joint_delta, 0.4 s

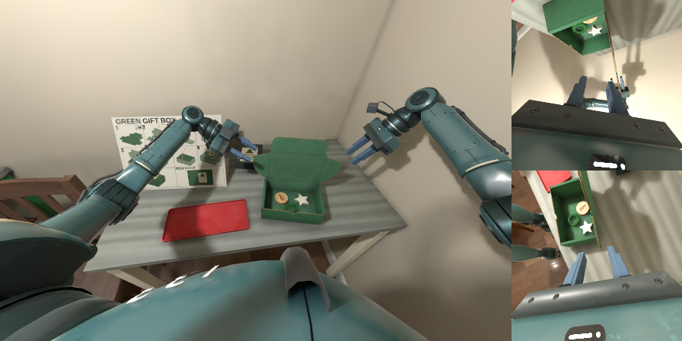R joints 71 29 -50 52 88 -96 -77, 598 -207 1000, -5 50 -86, 100 9 -1, 40. L joints 47 32 -32 74 105 -84 84, 537 126 1004, -4 -88 -47, 89 -24 38, 36. Torso joints 435. Base. Head 12 45. Camera 109 17 1366, 69 15 -71, 21 -98 0

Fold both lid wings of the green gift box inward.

L477460547430581518550497 B500500500 E500500
